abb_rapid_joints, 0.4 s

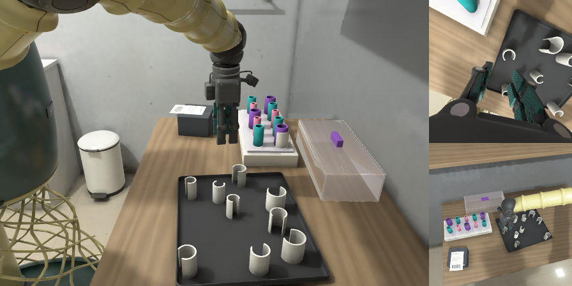R joints 129 40 52 117 112 69 -116, 645 -147 154, 1 0 -100, -1 -100 0, 42. Torso joints 555. Base. Camera 488 -894 526, 15 87 -47, 99 -17 0
MoveAbsJ [128.8,40.3,52.1,117.2,112.0,68.6,-116.5], vmax, fine, tool0;
g_MoveTo 42.5;
Set_torso [554.7];
Set_base [0.0,0.0,0.0];

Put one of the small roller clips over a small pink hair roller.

MoveAbsJ [131.4,48.8,49.5,129.0,107.2,69.0,-121.5], vmax, fine, tool0;
